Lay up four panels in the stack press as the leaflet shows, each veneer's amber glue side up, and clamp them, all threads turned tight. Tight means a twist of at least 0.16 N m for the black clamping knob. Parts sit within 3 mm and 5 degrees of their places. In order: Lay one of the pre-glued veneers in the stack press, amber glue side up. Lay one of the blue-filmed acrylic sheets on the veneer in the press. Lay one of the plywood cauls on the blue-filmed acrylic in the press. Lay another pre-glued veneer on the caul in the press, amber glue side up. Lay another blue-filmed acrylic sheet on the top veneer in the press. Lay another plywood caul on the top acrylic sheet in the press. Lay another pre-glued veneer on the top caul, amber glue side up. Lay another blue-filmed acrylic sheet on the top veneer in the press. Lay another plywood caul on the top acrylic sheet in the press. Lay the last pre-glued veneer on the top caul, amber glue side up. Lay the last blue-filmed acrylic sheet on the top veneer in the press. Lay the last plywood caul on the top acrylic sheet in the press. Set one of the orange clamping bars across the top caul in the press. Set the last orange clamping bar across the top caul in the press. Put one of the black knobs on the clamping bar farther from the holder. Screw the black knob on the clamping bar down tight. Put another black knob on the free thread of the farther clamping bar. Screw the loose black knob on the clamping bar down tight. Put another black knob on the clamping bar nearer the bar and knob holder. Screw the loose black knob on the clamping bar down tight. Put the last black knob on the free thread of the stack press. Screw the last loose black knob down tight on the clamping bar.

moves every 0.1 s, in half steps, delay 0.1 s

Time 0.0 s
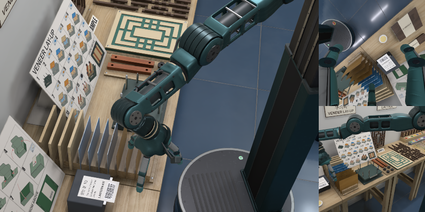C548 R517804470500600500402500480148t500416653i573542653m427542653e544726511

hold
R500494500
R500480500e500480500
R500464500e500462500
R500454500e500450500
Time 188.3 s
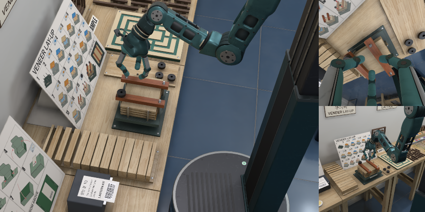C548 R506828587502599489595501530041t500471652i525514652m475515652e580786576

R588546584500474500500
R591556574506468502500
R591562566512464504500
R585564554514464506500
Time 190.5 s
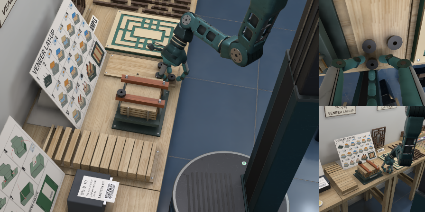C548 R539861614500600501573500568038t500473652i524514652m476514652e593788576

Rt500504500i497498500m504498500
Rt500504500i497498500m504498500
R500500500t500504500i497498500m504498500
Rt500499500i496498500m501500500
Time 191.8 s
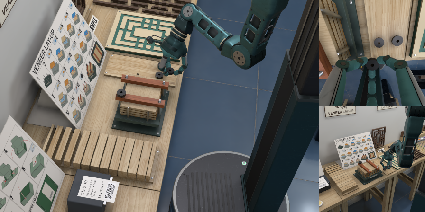C548 R536845606497600495570505571025t500480652i519511652m482510652e595788574

R470420401492470506500t500511495i485491492m515491492
R470438391496458506500
R472458387502450504500
R474478390506442502500
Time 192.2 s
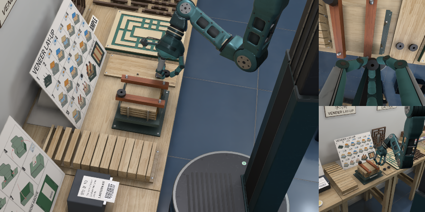C548 R530830585495599491551511585025t500480652i519511652m483510652e596788571

R478494396510438500500
R482508414510440500500
R487514434510446498500
R491514458506462496500
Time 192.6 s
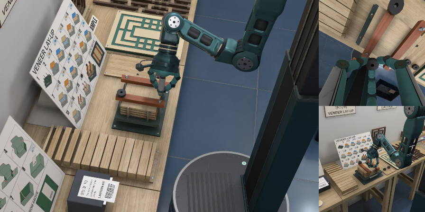C548 R527829565498600497511503599025t500480652i519511652m483510652e593788571

R494512476504476498500
R496506490502488500500
R500502496
R500500500498500500500
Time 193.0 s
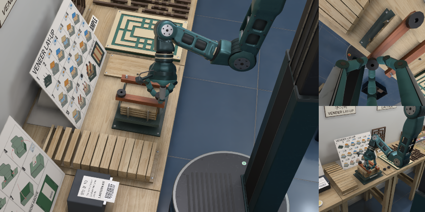C548 R526831561499600500495500600025t500480652i519511652m483510652e589788571

hold
R500500500
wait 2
R500502502
R502506502
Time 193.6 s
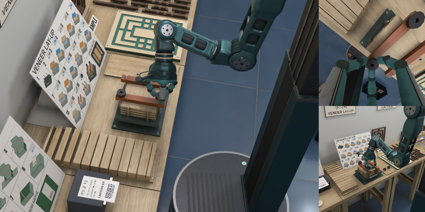C548 R526831561499600499495501600025t500480652i519511652m483510652e589788571

R502510502
R502514504502502498500
R502516504
R502514502
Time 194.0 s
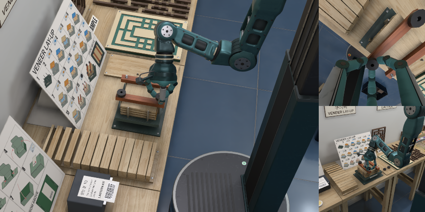C548 R526833561500600500496500600025t500480652i519511652m483510652e590788571

R500510500
R500506500500502500500
R500502500500514500500
R500502500500532500500
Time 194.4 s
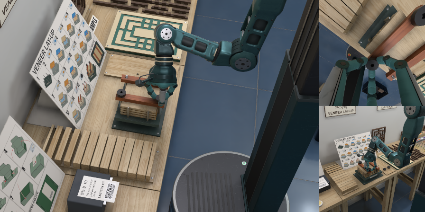C548 R526835561500600500497500600025t500480652i519511652m483510652e590788571

R500502500500558500500
R500502500500580500500
R498502500500594500500
R498502500500598500500
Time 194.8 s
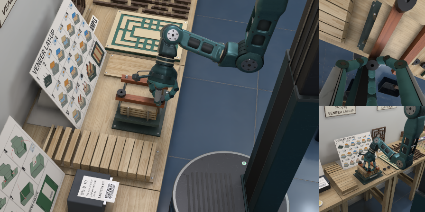C548 R526835561500600500534500594025t500480652i519511652m483510652e597788570

R500502500500596500500
R498502500500590500500
R498502500500566500500
R500502500502540502500t500508497i489493495m511493495
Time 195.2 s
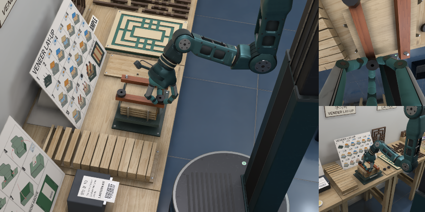C548 R526835561501600500586499551025t500480652i519511652m482510652e606788569

R500502500502522500500t500503499i496497498m504498498
R500502500500514500500t500499500i501500500m499500500
Rt500499500
Rt500498500i501501500m499501500
